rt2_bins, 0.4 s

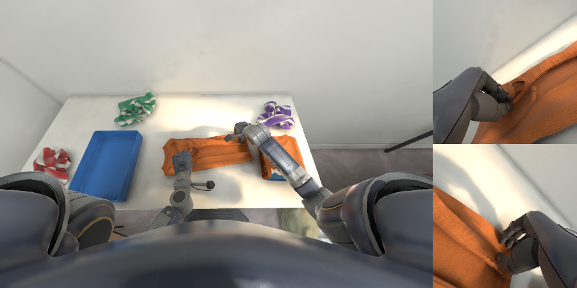R 473 -113 19, 0 0 -100, 98 18 0, 15, tips 15 31 124, 21 61 125, 4 61 125, -12 56 121, -28 58 109. L 357 129 37, 53 8 -84, -84 -12 -54, 0, tips 15 -42 124, 22 -50 126, 5 -48 126, -13 -47 122, -28 -49 109. Base. Head 0 62. Camera 96 0 661, 47 0 -88, 0 -100 0

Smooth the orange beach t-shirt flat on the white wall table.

0 128 128 128 128 128 128 214 128 128 128 128 128 128 128 128 128 128 128 128 128 128 128 117 127 126 128 131 128 255 128 128 128 128 128 128 128 128 128 128 128 128 128 128 128 128 128 128 128 128
